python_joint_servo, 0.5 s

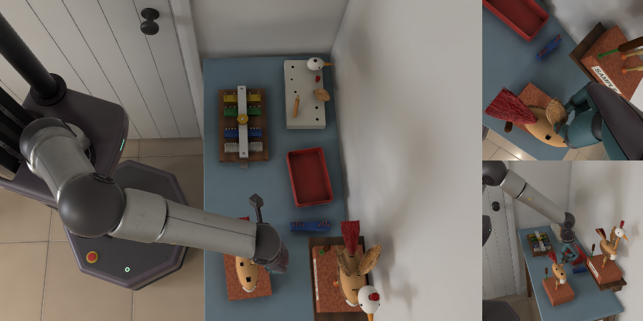R joints 27 48 31 87 -32 44 -12, 560 -62 1010, -42 -28 -87, 79 36 -50, 0, tips 15 40 123, 16 57 124, 7 45 63, -10 43 56, -22 42 51. Torso joints 814. Base. Camera 569 -197 2178, -10 29 -95, 95 32 0
arm.servo_j([0.477, 0.844, 0.534, 1.527, -0.554, 0.772, -0.215])
arm.gripper.move(0.000)
arm.move_thumb(0.015, 0.040, 0.123)
arm.move_index(0.016, 0.057, 0.124)
arm.move_middle(0.007, 0.045, 0.063)
arm.move_ring(-0.010, 0.043, 0.056)
arm.move_little(-0.022, 0.042, 0.051)
torso.move(0.814)
base.move(0.000, 0.000, 0.000)

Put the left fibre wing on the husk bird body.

arm.servo_j([0.469, 0.849, 0.528, 1.521, -0.557, 0.776, -0.212])
arm.move_thumb(0.016, 0.045, 0.121)
arm.move_index(0.017, 0.051, 0.122)
